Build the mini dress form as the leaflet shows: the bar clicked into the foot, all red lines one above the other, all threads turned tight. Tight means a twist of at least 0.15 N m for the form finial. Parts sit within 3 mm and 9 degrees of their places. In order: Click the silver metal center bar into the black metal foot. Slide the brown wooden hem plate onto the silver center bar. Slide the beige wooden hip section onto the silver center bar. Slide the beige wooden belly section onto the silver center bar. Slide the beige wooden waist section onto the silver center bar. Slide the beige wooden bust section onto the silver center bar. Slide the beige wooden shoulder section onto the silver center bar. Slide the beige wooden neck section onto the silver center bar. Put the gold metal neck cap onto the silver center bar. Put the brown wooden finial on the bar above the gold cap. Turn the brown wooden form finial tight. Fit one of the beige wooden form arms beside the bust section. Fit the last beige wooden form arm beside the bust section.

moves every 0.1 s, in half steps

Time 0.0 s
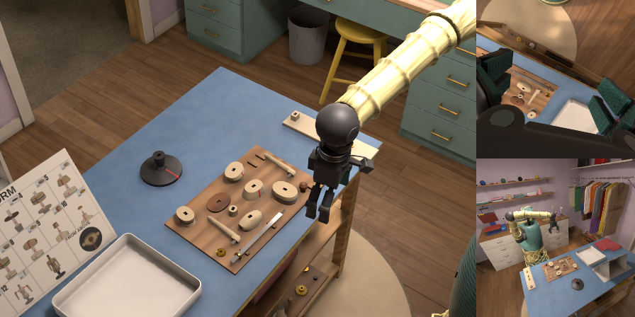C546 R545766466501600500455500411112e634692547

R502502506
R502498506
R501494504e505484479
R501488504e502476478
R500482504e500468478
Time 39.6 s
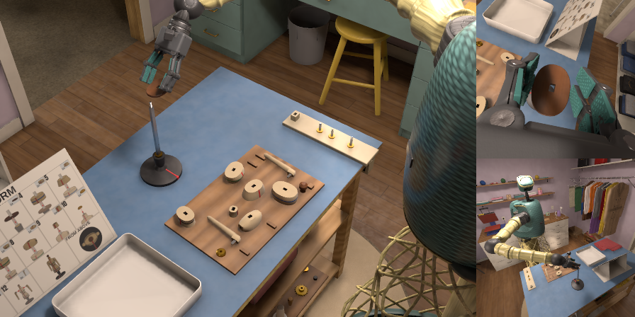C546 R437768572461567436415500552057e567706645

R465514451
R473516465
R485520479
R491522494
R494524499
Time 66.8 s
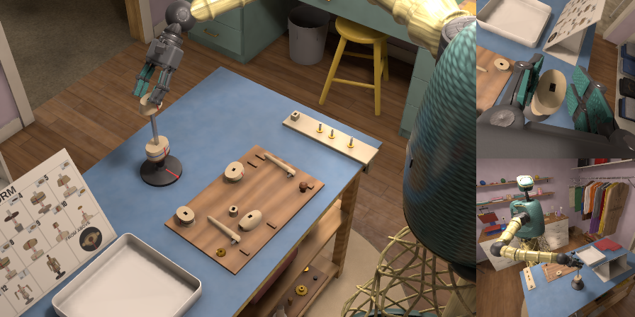C546 R432772565460566437415499552045e561714642

R497516499
R497512499
hold
R496504500
hold
R496506500
R496520500
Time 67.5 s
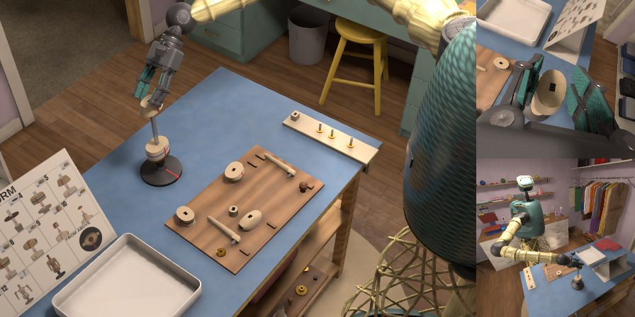C546 R432773565460567437415499552045e561715641

R497538499
R496558500
R496570500
R497576499
R496578500
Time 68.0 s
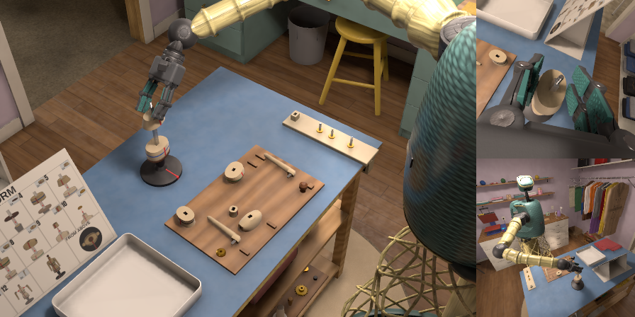C546 R432788565461566436415499552045e559720640

R496578500
R497578499
R496568500
R496556500
R497538499
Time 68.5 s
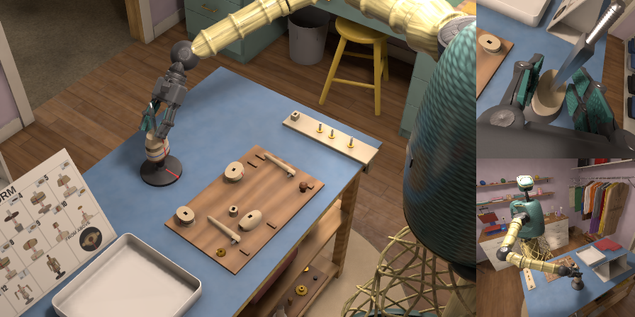C546 R432806565461566436415499552045e557728638

R496524500
R496514500
hold
hold
R497506499502500499519
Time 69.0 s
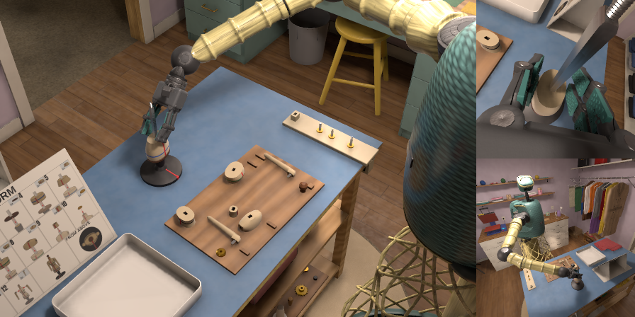C546 R432808565460566436415499552045e556729637

hold
hold
R496504500
R500498507
R506486517
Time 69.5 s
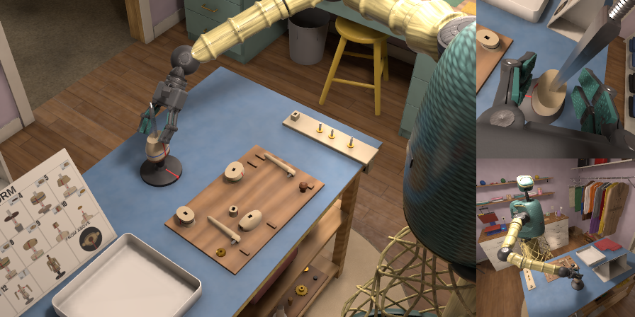C546 R432808565461567437415499552064e556729638

R516472533
R527458547
R536456543500506500497
R544468525500518500500
R546490502500528500500
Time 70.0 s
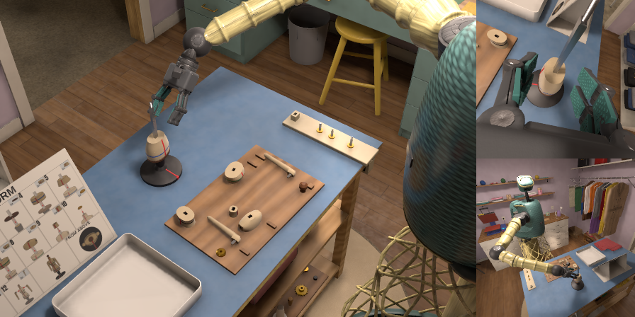C546 R441798575456567440418499558061e569722645

R541508482500532500500
R533516473500530500500
R526516474497526499500
R522516482497522499500
R520516483499520498500
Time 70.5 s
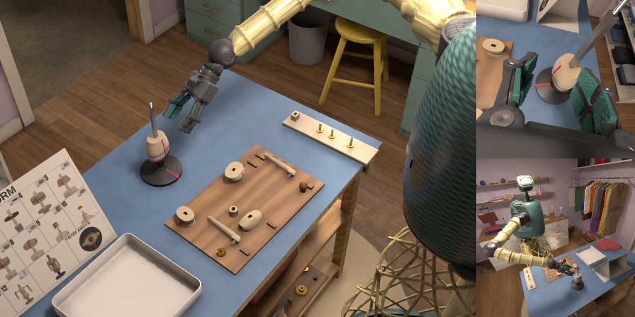C546 R451800569442567453436499577061e576715648

R519514481499518498500
R519514481500518500500e541496512
R519514481500520500500e542510511
R517512482499520498500
R521516480499524498500
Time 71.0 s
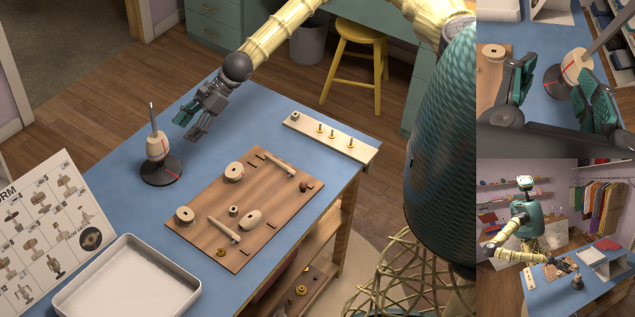C546 R457803564435567464451500587061e578717648

R525520473500530500500
R526522465500536500500
R522522460500540500500
R519524458500540500500
R513526457500540500500
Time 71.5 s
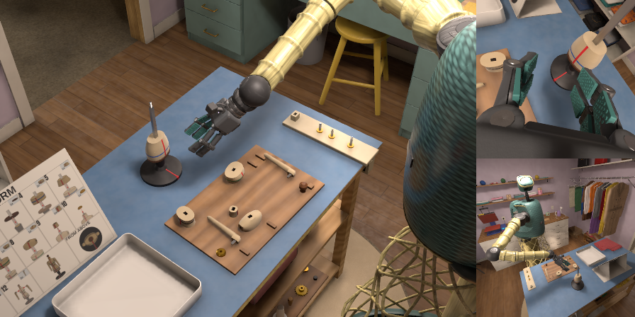C546 R464808555427567487482500598061e576728646

R508526455500540500500
R504524453500540500500
R498526452500540500500
R493526450500540500500e440554457
R487526449502540499500
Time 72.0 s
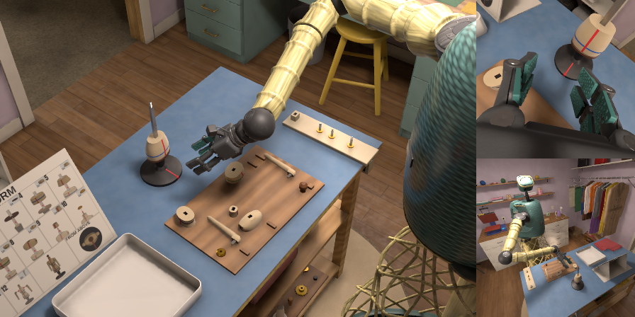C546 R465813543426566513519501598061e559742636

R485526448502540499500
R478526445502540499500
R475528445501540497500
R474528446501540497500
R474526446502540499500
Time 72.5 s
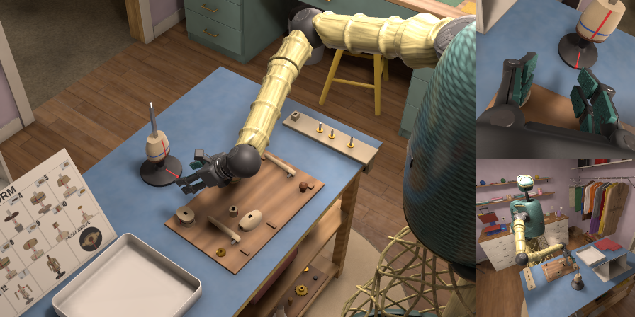C546 R460819529436567539553501585061e538757615

R476524446502538499500
R478522450502534499500e456544426
R482520459501528497500
R487516471501520497500
R490510480500512500500
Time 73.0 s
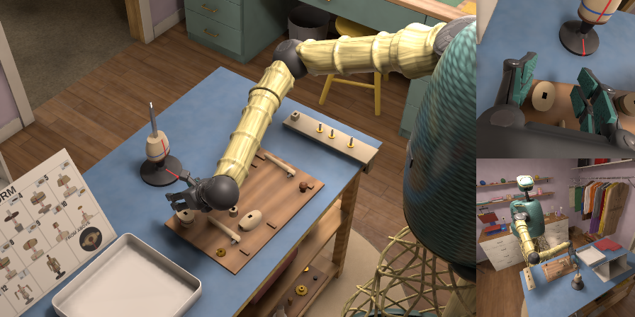C546 R455823518451567555575500566061e526768595

R496508490500506500500
hold
hold
R496522500500498500500
R494540499500496500500
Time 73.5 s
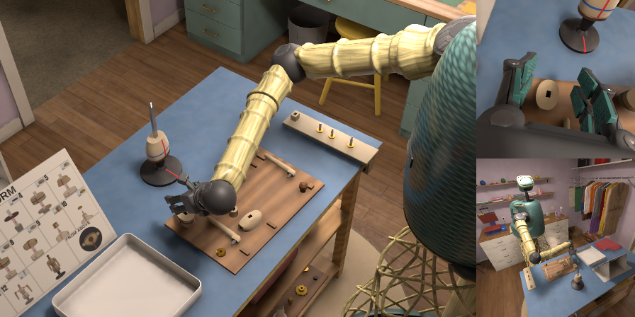C546 R455825517452567557576500565061e526769593

R496552498
R497554499500498500500
R497548499
R497536499
R497522499
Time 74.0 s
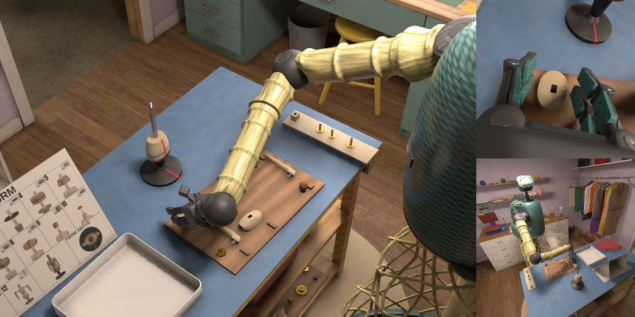C546 R455836517451567556575500566061e527773591

R499510498
hold
R499502498500500500460
R497504499500500500460
R497504499500500500460
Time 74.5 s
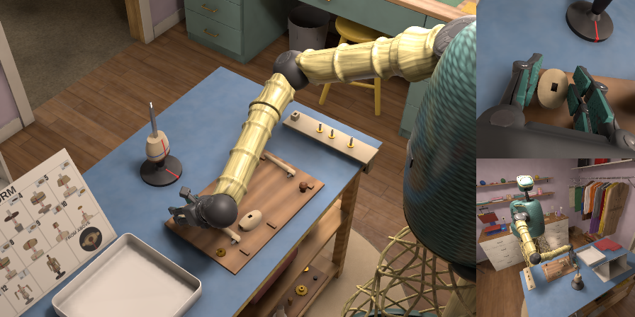C546 R455837516451567556575501566042e527774591

R497504499500500500490
R497504499500500500490
R497504499500500500490
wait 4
R497488499
R498470501502498499500
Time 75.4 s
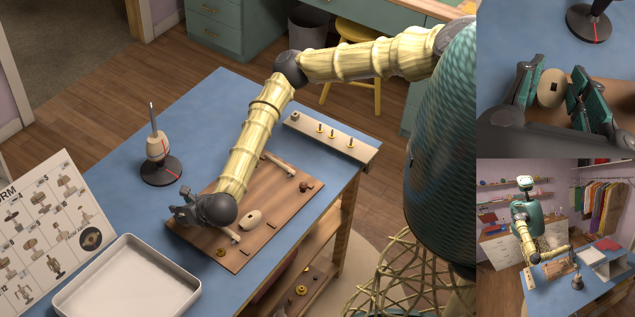C546 R455834516450567556575501566041e527773591

R501452506501494497500
R505442516499490498500e514466550
R512442530500480500500
R518452545500470500500
R524456554500464500500
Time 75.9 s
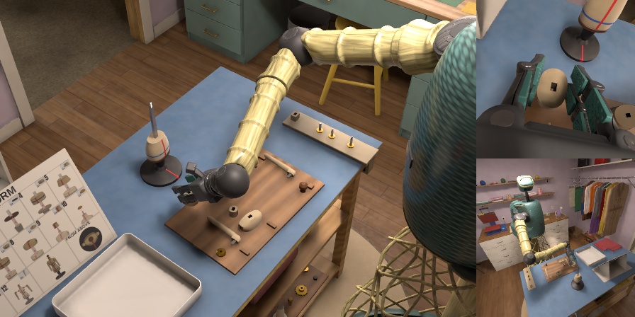C546 R459819524441567546562500579041e531763605

R525460555500464500500
R524462554500464500500
R524460554500462500500
R525460555499462498500
R524460554499462498500
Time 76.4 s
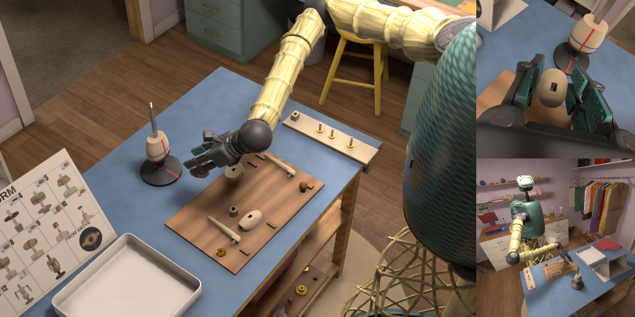C546 R466807539429567523531500595041e550746629

R521460553500462500500
R515460552500462500500e619434575
R509460553500462500500
R504462552500462500500
R497462551499460498500
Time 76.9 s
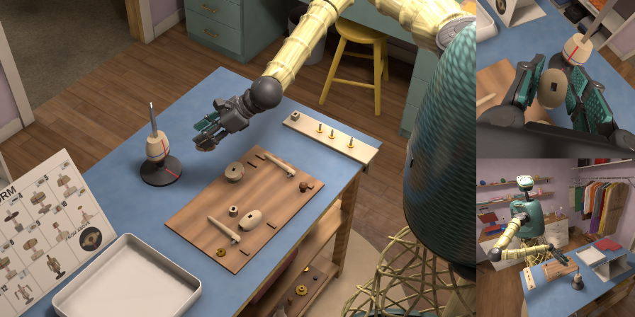C546 R470796553425566498497500600041e575729646

R491460550499460498500
R484458550499462498500
R478460551500462500500
R473462547500464500500
R468464543500466500500
